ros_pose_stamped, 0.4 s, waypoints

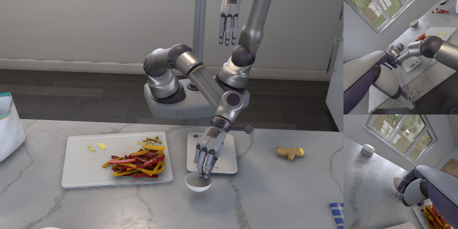R 769 -222 58, 29 -29 -91, 64 -65 41, 0, tips 17 43 136, 23 61 137, 6 58 137, -11 28 76. L 321 -16 325, 0 0 -100, -92 39 0, 106, tips 17 12 136, 28 -115 137, 6 -116 138, -18 -116 134. Camera 1771 -613 979, -81 22 -55, 25 97 2
right_pose: {position: {x: 0.7689, y: -0.2221, z: 0.0575}, orientation: {x: 0.905, y: 0.370, z: 0.082, w: 0.192}}
right_gripper: {position: 0.0000}
right_thumb: {thumb_x: 0.0169, thumb_y: 0.0435, thumb_z: 0.1360}
right_index: {index_x: 0.0233, index_y: 0.0607, index_z: 0.1372}
right_middle: {middle_x: 0.0055, middle_y: 0.0583, middle_z: 0.1373}
right_ring: {ring_x: -0.0109, ring_y: 0.0282, ring_z: 0.0756}
left_pose: {position: {x: 0.3207, y: -0.0160, z: 0.3246}, orientation: {x: 0.553, y: -0.833, z: 0.000, w: 0.000}}
left_gripper: {position: 0.1056}
left_thumb: {thumb_x: 0.0165, thumb_y: 0.0121, thumb_z: 0.1358}
left_index: {index_x: 0.0284, index_y: -0.1149, index_z: 0.1373}
left_middle: {middle_x: 0.0055, middle_y: -0.1156, middle_z: 0.1378}
left_ring: {ring_x: -0.0176, ring_y: -0.1160, ring_z: 0.1338}

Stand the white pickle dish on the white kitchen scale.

right_pose: {position: {x: 0.7676, y: -0.2203, z: 0.0676}, orientation: {x: 0.905, y: 0.370, z: 0.082, w: 0.193}}
right_thumb: {thumb_x: 0.0179, thumb_y: 0.0606, thumb_z: 0.1300}
right_index: {index_x: 0.0223, index_y: 0.0507, index_z: 0.1342}
right_middle: {middle_x: 0.0055, middle_y: 0.0493, middle_z: 0.1323}
right_ring: {ring_x: -0.0109, ring_y: 0.0281, ring_z: 0.0706}
left_pose: {position: {x: 0.3208, y: -0.0161, z: 0.3247}, orientation: {x: 0.553, y: -0.833, z: 0.000, w: 0.000}}
